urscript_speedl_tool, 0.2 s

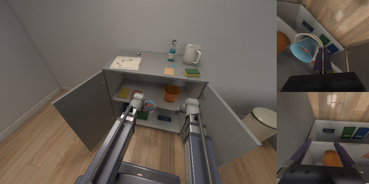R 335 688 510, 11 92 37, -96 0 27, 80. L 36 686 558, 13 91 38, -79 33 -51, 3. Camera 1239, 0 67 75, 100 0 0

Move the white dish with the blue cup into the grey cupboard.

speedl(in_tool([0.040, -0.001, 0.095, 0.00, 0.00, 0.00]), a=5) # right
rq_move(0) # right
speedl(in_tool([0.023, 0.033, 0.090, 0.00, 0.00, 0.00]), a=5) # left
rq_move(254) # left
